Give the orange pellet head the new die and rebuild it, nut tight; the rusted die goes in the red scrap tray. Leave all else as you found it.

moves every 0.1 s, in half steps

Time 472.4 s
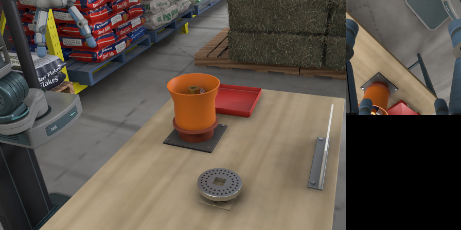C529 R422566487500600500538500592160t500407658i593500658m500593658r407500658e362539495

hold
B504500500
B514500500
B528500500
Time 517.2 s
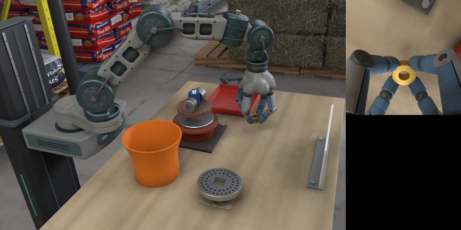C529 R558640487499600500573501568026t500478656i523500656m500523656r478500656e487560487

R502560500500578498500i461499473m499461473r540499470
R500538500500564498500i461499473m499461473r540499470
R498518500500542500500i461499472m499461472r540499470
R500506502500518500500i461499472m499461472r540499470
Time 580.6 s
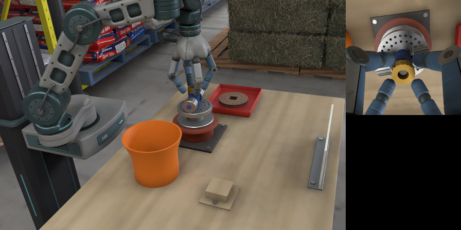C529 R511608486500600500595500533044t500469658i531500657m500531657r469500657e443552474

R500502500500380502500
R500502500500380502500
R500500500500378500500
R500500500500378500500
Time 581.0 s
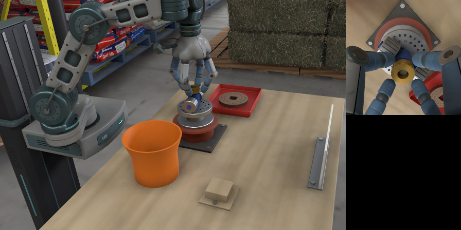C529 R511608486500600500534500594044t500469658i531500657m500531657r469500657e448551472

R500500500500378500500
R500502500500378500500e510502497
R500502500500380500500e498498500
R496500499498380500500e496496501
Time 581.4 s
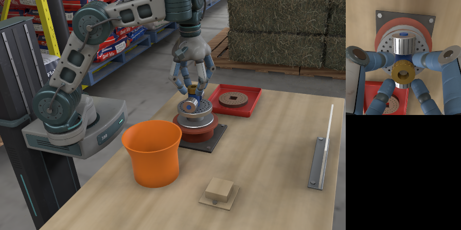C529 R511608485500600501448500585044t500469658i531500657m500531657r469500657e450552471

R500498500498378500500e500498502
R502500500500378500500e500502500
R500500500500378500500e500500500
R500498500500378500500e502502500
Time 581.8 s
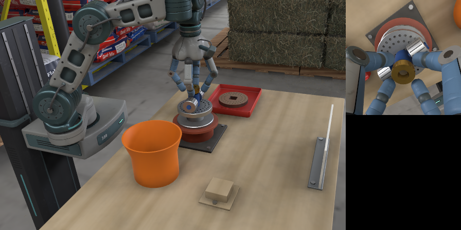C529 R511608486500600500401500513044t500469658i531500657m500531657r469500657e450551472

R500498500500384500500e502500500
R500500500500426500500
hold
hold
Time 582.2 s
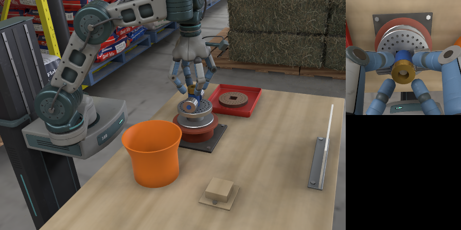C529 R511608486500600500405500469044t500469658i531500657m500531657r469500657e451551472

hold
R500500500500500500500
Rt500505500i496500500m500496500r505500500
hold
R500498500500502500500t500506500m500496500r505500500
Rt500506500i496500500m500496500r505500500
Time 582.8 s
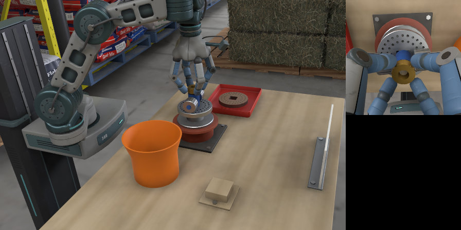C529 R511608486500600500405500470035t500474658i528500657m500528657r473500657e451551472

R500500500500504500500t500505500m500496500r505500500
Rt500500499i496500500m500496500r505500500
R498500500500502500500i496500500m500501500r500500499
R500500500500502500500t500508497i493500497m500492497r509500496
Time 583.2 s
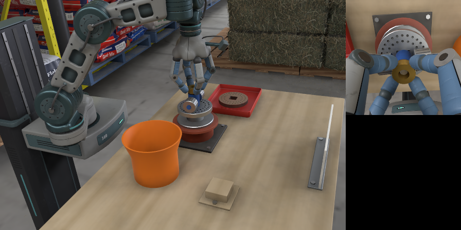C529 R511608486500600500404500472031t500475657i525500657m500525658r476500658e451551472

R500500500500510500500t500520491i477500487m500475487r526500486
R500500500500548500500t500524488i470500482m500468482r532500481
R498500500500588500500t500522489
R498500500500612500500t500523488i470500482m500468481r532500480
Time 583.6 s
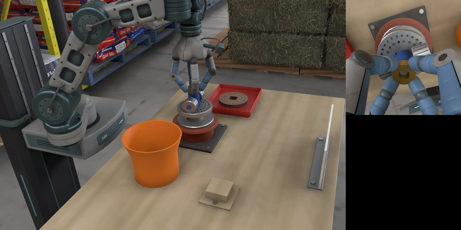C529 R511608486500600500400500505026t500478657i523500656m500523657r478500657e449551472

R498500500500620500500t500525486i466500478m500465477r536500477
R498498500500622500500t500528483i463500474m500461473r539500472
R498498502500624500500t500529482i461500472m500460471r541500470
R498498502498624500500t500529483
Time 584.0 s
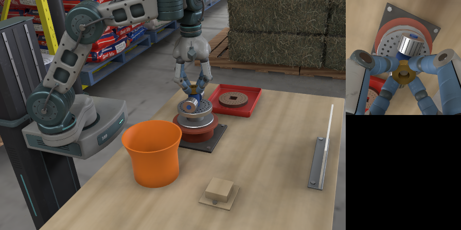C529 R511608485500600501441499580025t500478656i523500656m500523657r478500657e444551473

R498498502498622500500i461500473r540500471
R500498502500622500500
R500498502500622500500
R500498502500622500500
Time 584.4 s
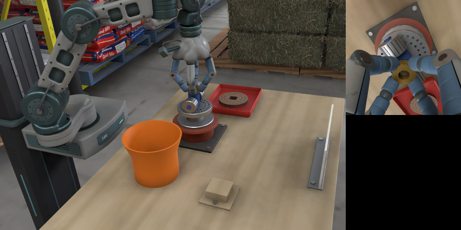C529 R511608485500600500526500597025t500478657i523500656m500523657r478500657e441551475

R500498502500622500500
R500498502500620500500e495506523
R500498502500618500500
R500498502500618500500
